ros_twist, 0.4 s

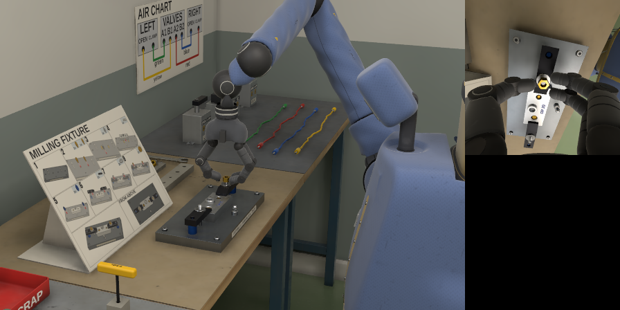R 512 -7 77, 0 0 -100, -100 0 0, 24, tips 0 -24 159, 15 22 160, -15 23 160. Base. Camera 134 1724 766, 19 -92 -33, -98 -21 2

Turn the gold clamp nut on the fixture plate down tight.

twist: {linear: {x: -0.002, y: 0.001, z: 0.000}, angular: {x: 0.00, y: 0.00, z: 1.84}}
gripper: {position: 0.024}
thumb: {thumb_x: 0.000, thumb_y: 0.000, thumb_z: 0.000}
index: {index_x: 0.000, index_y: 0.000, index_z: 0.000}
middle: {middle_x: 0.000, middle_y: 0.000, middle_z: 0.000}
cmd_vel: {linear: {x: 0.000, y: 0.000}, angular: {z: 0.000}}
